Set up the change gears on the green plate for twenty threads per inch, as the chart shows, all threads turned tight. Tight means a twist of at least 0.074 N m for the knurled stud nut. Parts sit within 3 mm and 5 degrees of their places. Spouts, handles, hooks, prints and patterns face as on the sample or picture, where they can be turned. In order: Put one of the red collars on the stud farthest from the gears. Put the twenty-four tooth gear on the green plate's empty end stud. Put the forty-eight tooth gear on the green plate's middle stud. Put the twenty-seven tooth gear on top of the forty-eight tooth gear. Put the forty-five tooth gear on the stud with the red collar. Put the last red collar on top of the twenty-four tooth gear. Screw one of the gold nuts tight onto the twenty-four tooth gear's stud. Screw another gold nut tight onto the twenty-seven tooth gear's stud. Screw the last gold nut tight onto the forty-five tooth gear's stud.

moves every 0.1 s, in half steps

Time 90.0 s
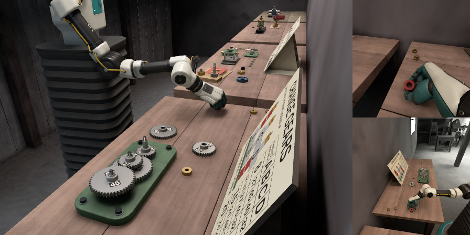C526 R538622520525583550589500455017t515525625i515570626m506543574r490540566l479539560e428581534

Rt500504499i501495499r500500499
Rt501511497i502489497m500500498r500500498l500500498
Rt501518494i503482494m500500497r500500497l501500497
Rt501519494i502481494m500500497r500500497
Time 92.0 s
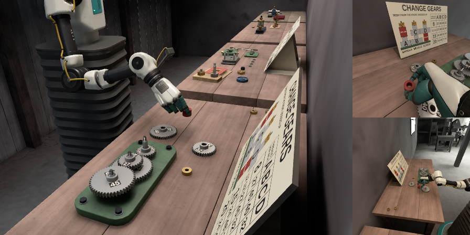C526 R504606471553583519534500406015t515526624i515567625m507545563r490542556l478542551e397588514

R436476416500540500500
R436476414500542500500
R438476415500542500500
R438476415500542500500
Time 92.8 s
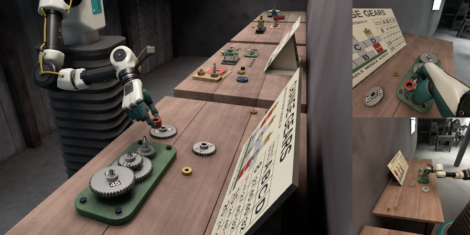C526 R480598436555583489480501402015t515526624i515567625m507545563r490542556l478542551e384578490

R450488433498532500500
R465498454500524500500
R477506470500516500500
R491504488
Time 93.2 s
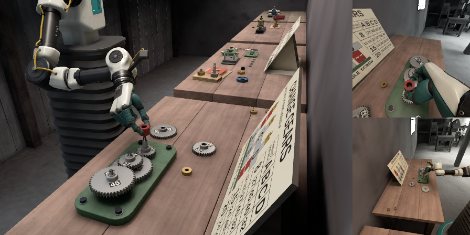C526 R472598425552583480462501407015t515526624i515567625m507545563r490542556l478542551e381574485

hold
hold
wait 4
R503498503
hold
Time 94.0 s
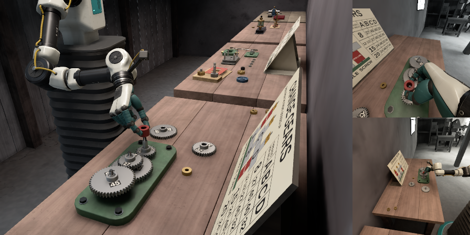C526 R472598424552583479462501407015t515526624i515567625m507545563r490542556l478542551e381574485

hold
hold
R499504504
R499514506
R499522506
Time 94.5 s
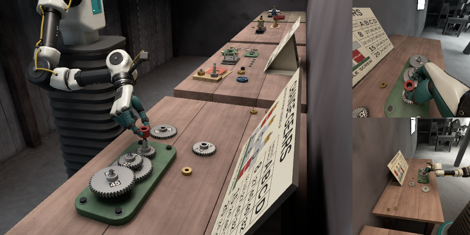C526 R472600425552583479462500407015t515526624i515567625m507545563r490542556l478542551e381575486

R501524504
R501526504
R500526502
R498524502
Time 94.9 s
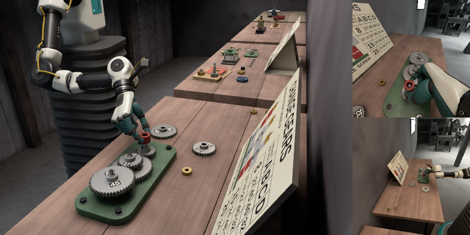C526 R472604425552583479462500407014t515527624i515567625m507545563r490542556l478542551e382577488

R501520504
R501516504
R501514504
hold
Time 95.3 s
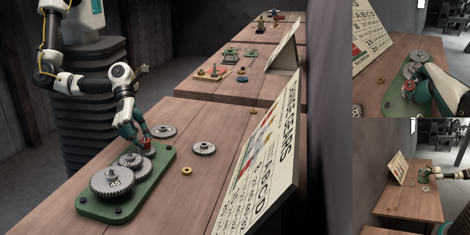C526 R472609425552583479462500407014t515527624i515567625m507545563r490542556l478542551e382578490

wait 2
R500500502t501514496i502485496r500501500
Rt501505499i501495499
Rt500499500i500501500r500499500
R500498502t500497500i500503500r500499500
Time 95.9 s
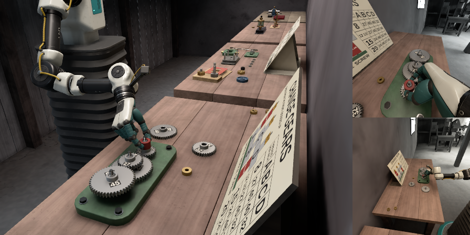C526 R472610425552583479462500407016t516526624i515569625m507545563r490543556l478542551e382578490

R500490502t500495500i500505500
R500476502t499491500i500507500m500499505r500499504l500498504
R505456505500498502500t499493500m500500506l500499503
R510440510501496504500t500496500m500500506r500499507l501498506
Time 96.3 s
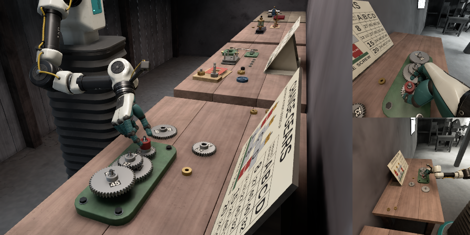C526 R472605426552583480463501407028t515518624i515576626m507544568r490541560l478540554e382577489

R530438526502486508500t500499500i501500500m500500506l501500503
R551450544503476512500r500500504l500500503
R565466555503470516500i500499500m500499504r500500502l500500502
R568478557504470518500r500500502
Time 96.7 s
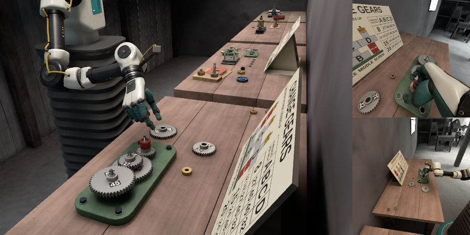C526 R482596434547588489478500402027t515517624i515576626m507544573r490540565l478540558e390578490

R560486550503474516500
R551490544503476512500l500500501
R536492531502482508500
R523494522501488506500
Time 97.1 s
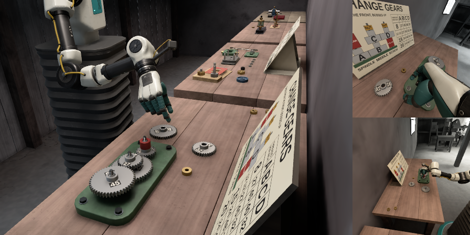C526 R491595442541591497492500400027t515517624i515576626m507543574r490540566l478540559e402580497

R511496512
Rl501499501
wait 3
R498496502
R496496501
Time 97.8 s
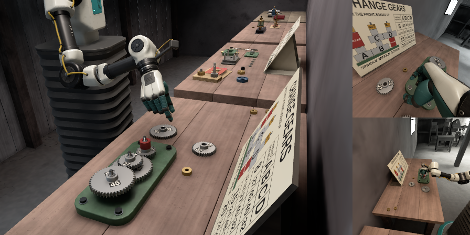C526 R492595443540591498494501400027t515517624i515576626m507543574r490540566l479539560e404580498

hold
hold
hold
hold
B506501506
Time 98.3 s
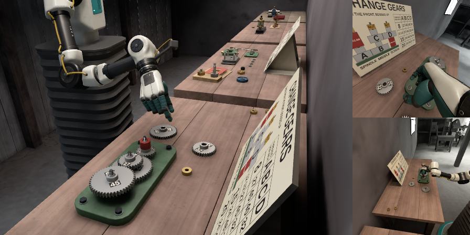C526 R491595442540591498494500400027t515517624i515576626m507543574r490540566l479539560e403580497

B517503516
B529505526
B536506533
B540506537
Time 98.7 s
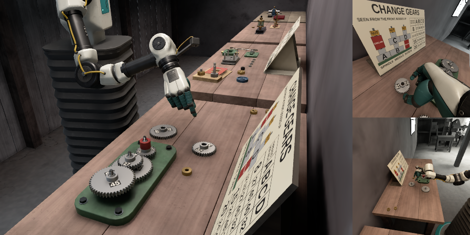C526 R514595450540591501501501400027t515517624i515576626m507543574r490540566l479539560e419580498

B537506535
B531505528
B519503518
hold
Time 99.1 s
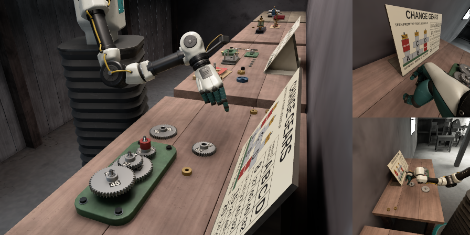C526 R535596459540592504508500400027t515517624i515576626m507543574r490540566l479539560e438580499

hold
hold
hold
hold
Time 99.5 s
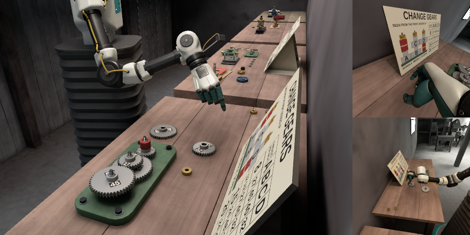C526 R533595458540591504508500400027t515517624i515576626m507543574r490540566l479539560e438580499

hold
hold
R498496502
hold
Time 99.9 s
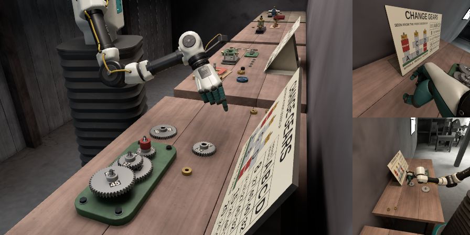C526 R534595458540592504508501400027t515517624i515576626m507543574r490540566l479539560e439580500

hold
hold
R506500511498496502500t500501500i500498500
R514502519497492505500t501506499i501493499m500500499r500500499l500500499
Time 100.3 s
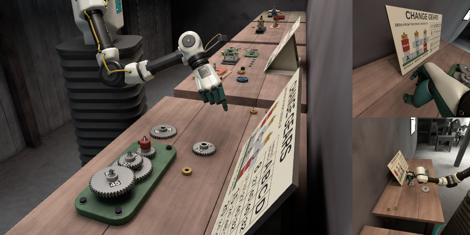C526 R534596459539592504510500400026t515518624i515575625m507543574r490540566l479539560e439580500

R528508535495484507500t500503500i500498500m499500500r500500501
R539512547494478510500t501506499i501494499r500500499
R550516561492470512500t500499501i500502501m500500501r500500501
R558518567491466514500i500502500l500500501
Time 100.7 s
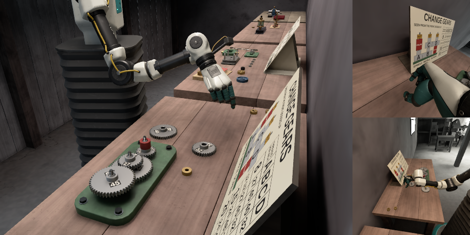C526 R542599468532595506526497403021t515522624i516572625m506543574r490540566l479539559e445582509

R561520573491464516500
R561522573491464516500
R559522575491464516500
R559522573491466514500
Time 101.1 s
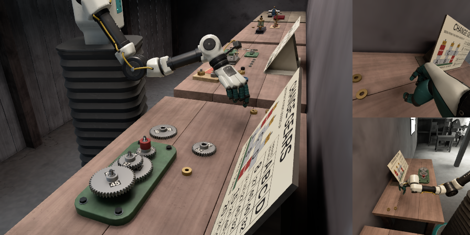C526 R554604482519598506549496413023t515520625i515574625m506543574r490540566l479539560e456580521

R559520573491466514500
R559520573491464514500
R559522573491464516500
R557526571491466514500
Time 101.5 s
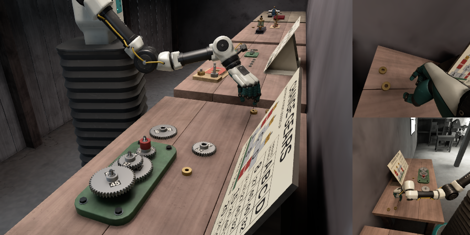C526 R563608494509600504566497425023t515520625i515574625m506543574r490540566l479539560e466575530

R553534566493468514500
R543538556492474512500
R529536537495482507500
R513530520497490503500
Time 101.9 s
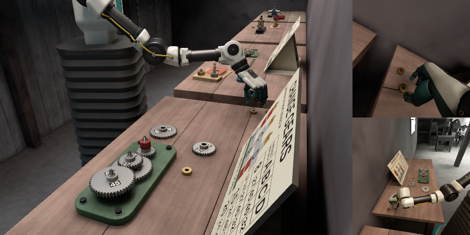C526 R572616505500600500579500438023t515520625i515574625m506543574r490540566l479539560e474568536

R502518508
R499504504
hold
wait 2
R498506500
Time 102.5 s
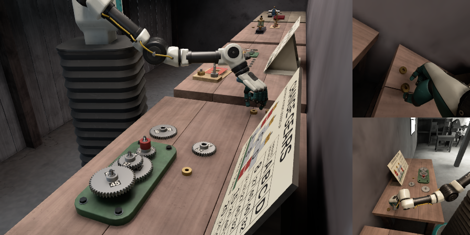C526 R573618506500600500580500440023t515520625i515574625m506543574r490540566l479539560e474568536

R498518500502500500500
R498524500
R498520502
R498510502
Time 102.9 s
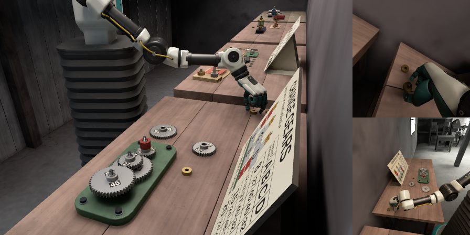C526 R573623506500600501580501440023t515520625i515574625m506543574r490540566l479539560e475567536

hold
hold
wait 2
Rt500506500i500496500
hold
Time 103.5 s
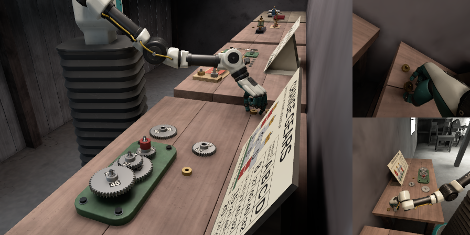C526 R573623506500600501580500440022t515521625i515573625m506543574r490540566l479539560e475567536

Rt500506500i500496500
Rt500505500i500496500
Rt500505500i500496500
Rt500505500i500496500
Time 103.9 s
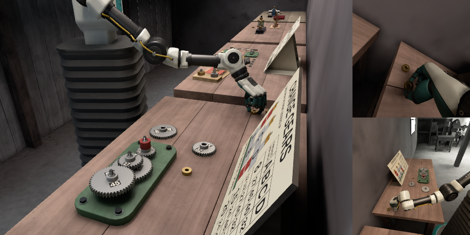C526 R573623506500600501580500440013t515527625i515568625m507543574r490540566l479539560e475567536

Rt500502499i500499500
Rt500506498i500494499m500500499r500500498l500501498
Rt500511497i501489497m500500497r500500497l501500497
Rt501512496i502487496
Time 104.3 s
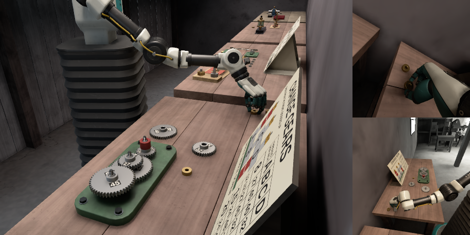C526 R573623506500600501580500440012t515529624i515568626m507543574r490540565l479539559e475567536

Rt501513496i502487496m500500497r500500497l501501497
Rm500500497r500500497l501500497
R498488500t501513497i501488497m500500497
R498476500m500500497r500500497l500500498
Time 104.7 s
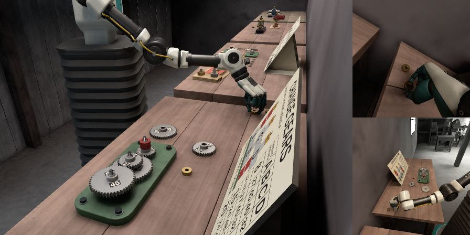C526 R573623506500600501580501440011t515529624i515567625m507543569r490540561l479539555e474567536

R489464486500496498500
R474456467500490498500m500500497r500500497l500500498
R459452445500486500500
R456454438500484500500m500500497r500501498l500501498
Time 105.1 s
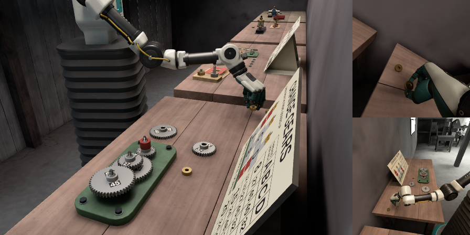C526 R569616500501600500583500444011t515529624i515567625m507544566r491540558l479539553e470571532

R459464445500484500500
R469474460500488500500
R481482478500492502500m500501498r499501499l500501499
hold
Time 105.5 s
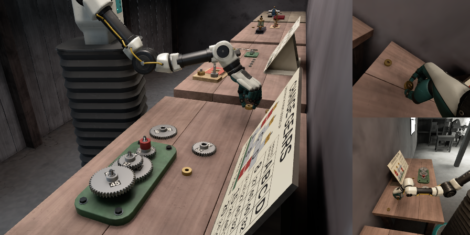C526 R563611491501600501587500451011t515529624i515567625m507544564r490541557l479541552e465575524

hold
Ri502487497m500501500r500501499l500501500
hold
R498496500 B500500499
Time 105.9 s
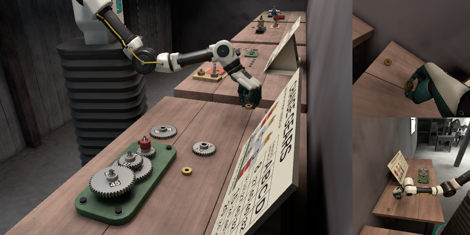C526 R563611491500600501587500452011t515529624i515567625m507545563r490542556l478542551e465574524

B495499490
B485497474
B474496456
R488490501500500498500 B467495443
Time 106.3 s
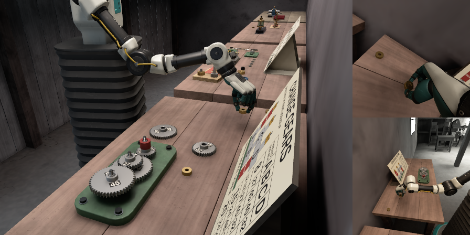C526 R553612481499600501584501446012t515529624i515567625m507545563r490542556l478542551e456575520

B462494434
B462494434
B466495441
B474496455
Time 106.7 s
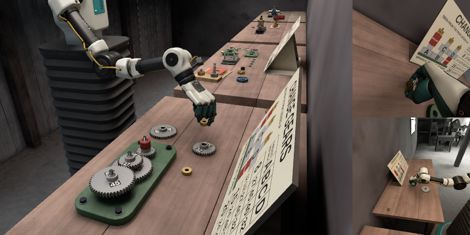C526 R515610457501600501573500432012t515529624i515567625m507545563r490542556l478542551e429575513

B483497470
hold
R506502499
hold
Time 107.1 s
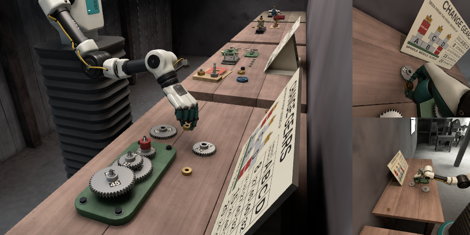C526 R505611452501600501569500428012t515529624i515567625m507545563r490542556l478542551e422574512

hold
hold
hold
hold
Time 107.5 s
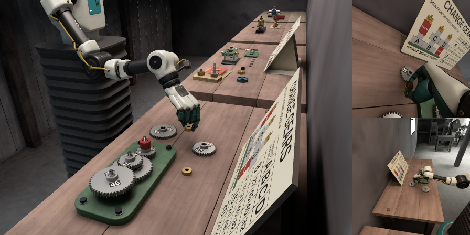C526 R505611451500600501569500428012t515529624i515567625m507545563r490542556l478542551e421575512

hold
hold
R498484500
R493468497500498500500
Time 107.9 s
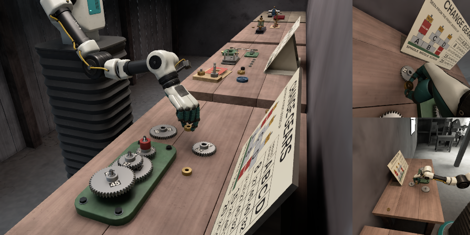C526 R505611452500600501569500428012t515529624i515567625m507545563r490542556l478542551e421574512

R476448485500494500500t500512497r500501500
R458440468500488500500
R434448449500482500500
R418462434500476500500
